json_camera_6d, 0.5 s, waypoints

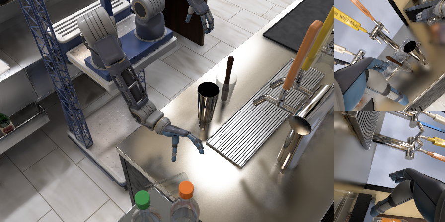R 70 149 1084, 27 95 -15, 92 -30 -24, 81, tips 12 -11 103, 18 89 104, 3 90 105, -11 90 102. L 118 -332 1237, 2 64 77, -72 -52 45, 81, tips 13 10 103, 18 -89 104, 3 -89 105, -11 -90 102. Camera 1059, -2 -64 -77
{"right": {"position": [0.070, 0.149, 1.084], "rotation": [0.271, 0.075, 0.960, 0.923, -0.302, -0.237], "gripper": 0.081, "thumb": [0.012, -0.011, 0.103], "index": [0.018, 0.089, 0.104], "middle": [0.003, 0.090, 0.105], "ring": [-0.011, 0.090, 0.102]}, "left": {"position": [0.118, -0.332, 1.237], "rotation": [-0.689, 0.567, -0.451, -0.724, -0.522, 0.450], "gripper": 0.081, "thumb": [0.013, 0.010, 0.103], "index": [0.018, -0.089, 0.104], "middle": [0.003, -0.089, 0.105], "ring": [-0.011, -0.090, 0.102]}}

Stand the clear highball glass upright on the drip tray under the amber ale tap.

{"right": {"position": [0.053, 0.170, 1.072], "rotation": [0.538, -0.282, 0.795, 0.837, 0.062, -0.544], "gripper": 0.081, "thumb": [0.013, -0.010, 0.103], "index": [0.018, 0.089, 0.104], "middle": [0.003, 0.090, 0.105], "ring": [-0.011, 0.090, 0.102]}, "left": {"position": [0.118, -0.332, 1.237], "rotation": [-0.689, 0.567, -0.451, -0.724, -0.522, 0.451], "gripper": 0.081, "thumb": [0.013, 0.010, 0.103], "index": [0.018, -0.089, 0.104], "middle": [0.003, -0.089, 0.105], "ring": [-0.011, -0.090, 0.102]}}
